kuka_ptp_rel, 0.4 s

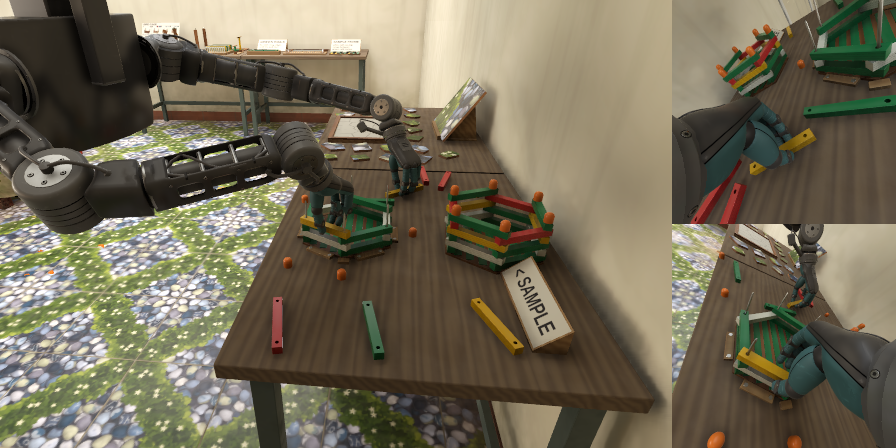R joints 68 19 -65 67 87 -66 -36, 624 -4 869, -4 3 -100, 27 96 2, 28, tips 15 25 125, 24 69 126, 6 68 125, -10 41 63. L joints 68 44 -72 57 96 -52 -35, 698 337 816, 0 0 -100, -78 63 0, 11, tips 15 -35 124, 24 -61 126, 6 -61 125, -10 -40 64. Torso joints 268. Base. Camera 916 -703 1280, -32 82 -48, 93 36 -1

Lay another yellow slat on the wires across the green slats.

R: PTP_REL {A1 3.20, A2 0.42, A3 0.08, A4 1.06, A5 1.45, A6 -2.22, A7 2.04}
R: GRIP(28.1)
R: SET_ring({ring_x 0.0, ring_y -0.2, ring_z 1.2})
L: PTP_REL {A1 3.59, A2 1.94, A3 0.62, A4 3.51, A5 -1.11, A6 -3.99, A7 3.51}
L: GRIP(0.0)
L: SET_thumb({thumb_x 0.1, thumb_y -2.7, thumb_z -1.5})
L: SET_index({index_x -0.1, index_y 1.7, index_z -1.1})
L: SET_middle({middle_x 0.4, middle_y 2.8, middle_z -0.7})
L: SET_ring({ring_x 0.0, ring_y 0.0, ring_z -2.5})
